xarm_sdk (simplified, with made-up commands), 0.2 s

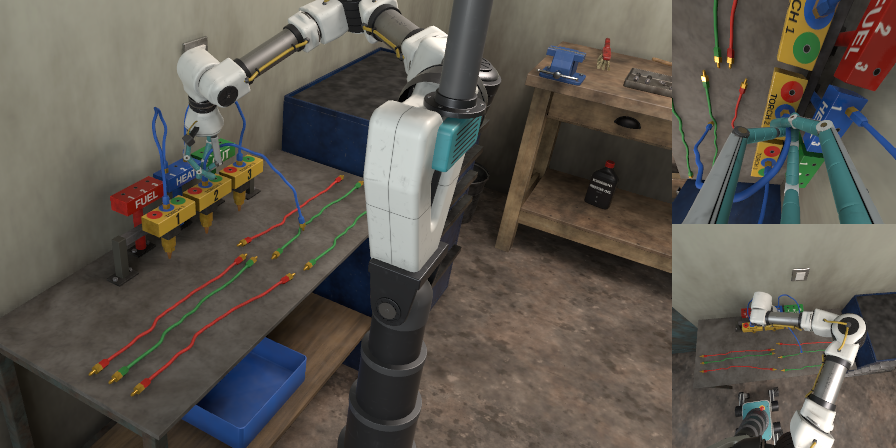R 602 -220 174, 14 -23 -96, 95 -24 19, 21, tips 0 12 195, -3 -16 192, 24 4 191. Base. Camera -289 876 929, 38 -76 -53, -87 -49 8
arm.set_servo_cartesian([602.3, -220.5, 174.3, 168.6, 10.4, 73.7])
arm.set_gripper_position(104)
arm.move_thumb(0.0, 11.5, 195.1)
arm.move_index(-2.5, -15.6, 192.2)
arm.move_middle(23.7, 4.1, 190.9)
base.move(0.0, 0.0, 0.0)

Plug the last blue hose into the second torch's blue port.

arm.set_servo_cartesian([600.9, -221.2, 168.1, 169.2, 10.8, 73.8])
arm.set_gripper_position(29)
arm.move_thumb(0.0, 2.6, 199.0)
arm.move_index(4.2, 3.0, 198.9)
arm.move_middle(3.0, -2.1, 199.3)
base.move(-0.1, 0.0, 0.0)
